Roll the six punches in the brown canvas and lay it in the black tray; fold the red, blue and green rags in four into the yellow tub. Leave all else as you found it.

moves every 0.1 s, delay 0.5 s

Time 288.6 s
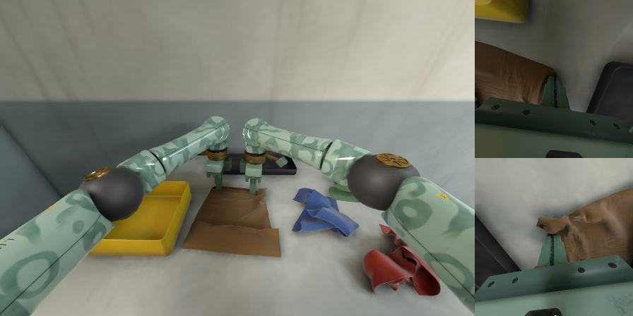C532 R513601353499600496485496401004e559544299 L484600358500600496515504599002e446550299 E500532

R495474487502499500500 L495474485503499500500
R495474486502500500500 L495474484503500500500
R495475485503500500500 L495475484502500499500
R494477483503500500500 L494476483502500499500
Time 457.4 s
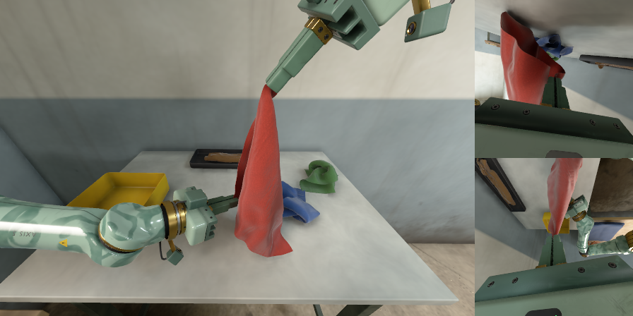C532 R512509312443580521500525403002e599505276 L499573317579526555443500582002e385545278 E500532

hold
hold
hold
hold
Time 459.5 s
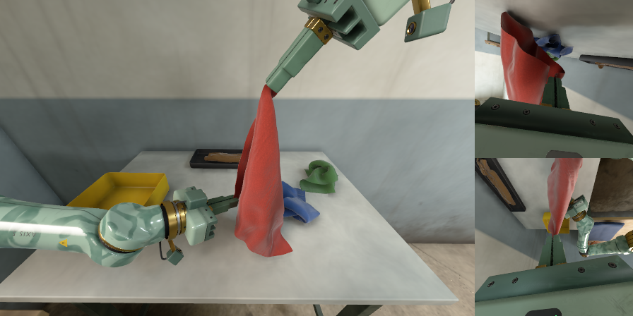C532 R512509312443580521500525403002e599505276 L499573317579526555443500582002e385545278 E500532

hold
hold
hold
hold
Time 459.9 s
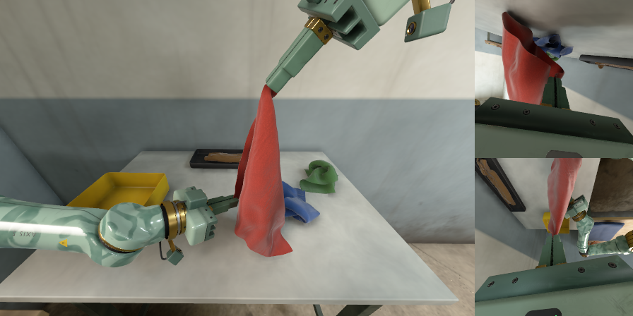C532 R512509312443580521500525403002e599505276 L499573317579526555443500582002e385545278 E500532

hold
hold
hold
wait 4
Le500506499
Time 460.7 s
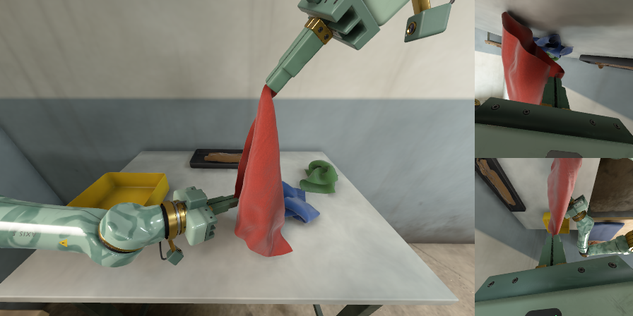C532 R512509312443580521500525403002e599505276 L499573317579526555443500582002e385545278 E500532

Le497519496
Le496528494
Le498530494
Le500530494
L501500499e501530494
Le503531493
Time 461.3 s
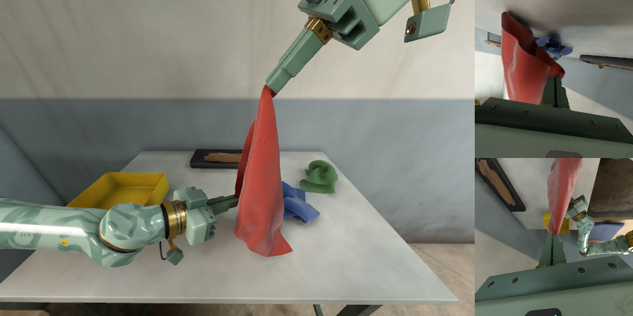C532 R512509312443579521500525403002e599505276 L499573317579526555443500582002e385546278 E500532

L500500499500500500500e505532492
Le506533491
L499499499500500501500e505526493
L497497499500501502500e500508496
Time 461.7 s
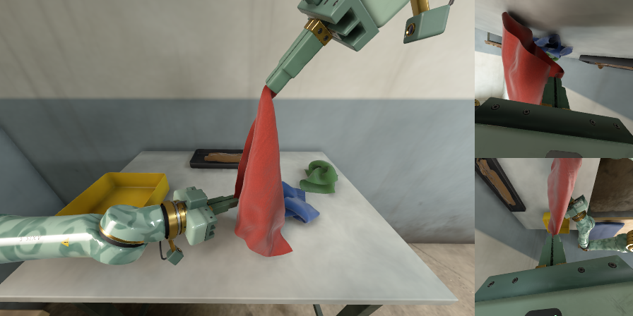C532 R512509312443580521500525403002e599505276 L499573317579526555443500582002e384558275 E500532

R500500499501500500500 L494495499501503503500e494490499
R501501499 L490492498501504505500e488478499
R501502499502500499500 L487491498500505507500e486470498
R501502499 L484489498500507509500
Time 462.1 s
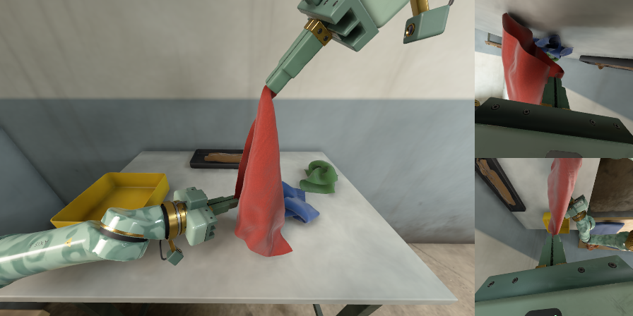C532 R512509312443580521500525403002e599505276 L499573317579526555443500582002e385571272 E500532

R501502499502501499500 L482488497500508509500
R501503500502501499500 L482487498500507509500
R501503499502500499500 L482486498500507510500
R501502499502500499500 L482485497500507510500
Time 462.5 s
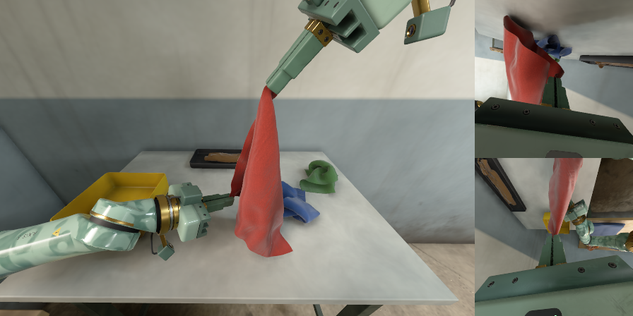C532 R512510312443579522500526404002e599505276 L495571316580531552447496585002e383569271 E500532

R501502499 L482484497500506511500
R501502499502501499500 L483482497500506511500
R501503499502501499500 L483481497500506511500
R501503499 L483480497500506511500
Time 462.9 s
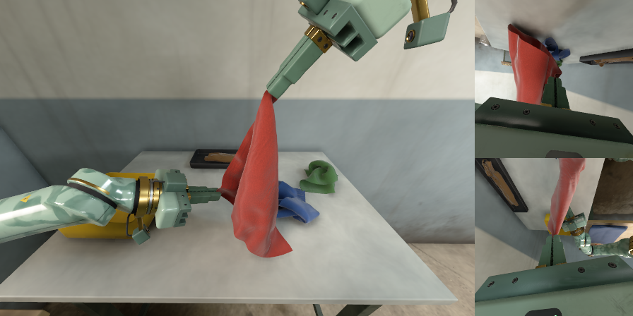C532 R512511312445580524500529404002e600505276 L488566316580541543457489590002e377555268 E500532

R501503499501500499500 L483480497500505511500
R501503500502500499500 L484480497499505512500
R501503499 L484480497499504512500
R501504499501500499500 L484479497500504511500
